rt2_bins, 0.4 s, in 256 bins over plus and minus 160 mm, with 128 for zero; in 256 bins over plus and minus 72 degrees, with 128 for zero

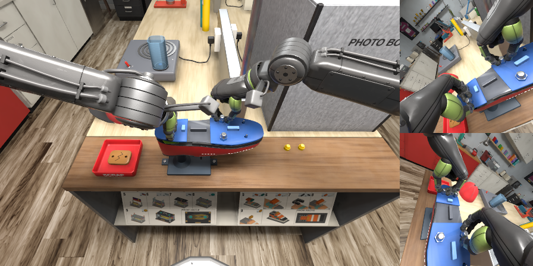R 475 -63 1005, 2 3 -100, 55 83 3, 11, tips 14 34 124, 25 60 126, 6 60 125, -9 40 59, -21 39 54. L 423 75 1005, 2 0 -100, -100 -5 -2, 11, tips 17 -33 124, 24 -60 125, 6 -58 125, -10 -40 60, -21 -40 54. Base. Head 0 50. Camera 100 -1 1387, 64 0 -77, 0 -100 0

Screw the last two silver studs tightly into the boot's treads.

0 127 129 128 128 128 67 255 128 128 128 128 128 128 128 128 128 127 129 127 128 129 127 128 128 127 127 128 65 255 128 128 128 128 128 128 128 128 128 128 127 127 128 127 126 128 128 128 128 128
